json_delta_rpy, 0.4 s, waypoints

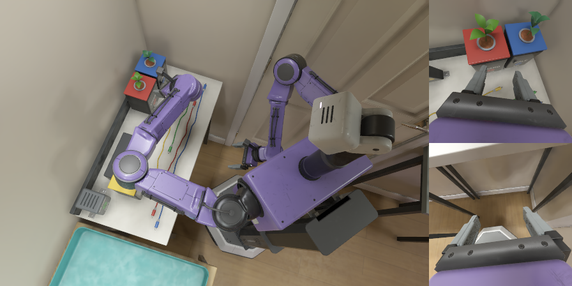R 264 27 818, 46 49 -74, 73 -69 -1, 94. L 611 180 1027, 63 21 -74, 32 -95 0, 58. Base. Camera 70 362 1967, 24 -24 -94, -52 -85 8

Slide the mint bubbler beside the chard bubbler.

{"right": {"position": {"x": -0.1, "y": 0.0, "z": 0.1}}, "left": {"position": {"x": -10.3, "y": 9.5, "z": 70.7}, "rotation": {"roll": 0.1, "pitch": 0.1, "yaw": -19.3}}, "base": {"forward": 0.1, "left": 0.0, "turn_left": 0.0}}
